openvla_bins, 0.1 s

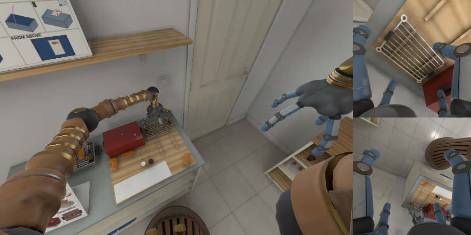R 435 26 480, 0 66 75, -99 9 -8, 195, tips 0 -110 179, 109 0 179, 0 109 179, -109 0 179. L -153 27 1043, 0 66 75, 46 67 -59, 140, tips 0 80 179, 125 0 171, 0 -80 179, -125 0 171. Base. Camera 907, 0 -66 -75

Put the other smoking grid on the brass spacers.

128 128 128 128 128 128 255 128 128 128 128 128 128 128 128 128 128 128 128 127 134 134 128 128 128 183 128 128 128 128 128 128 128 128 128 128 128 128 128 128 128
